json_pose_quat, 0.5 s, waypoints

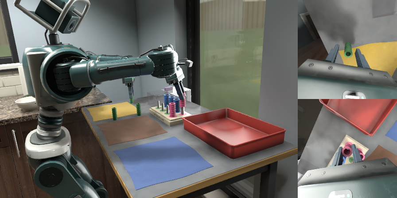R 528 -153 120, 22 -22 -95, -71 -71 0, 27. L 426 273 50, 1 0 -100, -43 -90 -1, 51. Base. Camera -12 -1052 406, 37 89 -27, 91 -40 -6
{"right": {"position": [0.528, -0.153, 0.120], "rotation": [0.062, 0.912, -0.379, 0.144], "gripper": 0.027}, "left": {"position": [0.426, 0.273, 0.050], "rotation": [0.002, -0.975, 0.220, -0.006], "gripper": 0.051}, "base": [0.000, 0.000, 0.000]}

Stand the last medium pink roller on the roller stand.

{"right": {"position": [0.528, -0.154, 0.091], "rotation": [0.062, 0.915, -0.371, 0.145], "gripper": 0.025}, "left": {"position": [0.426, 0.274, 0.050]}}
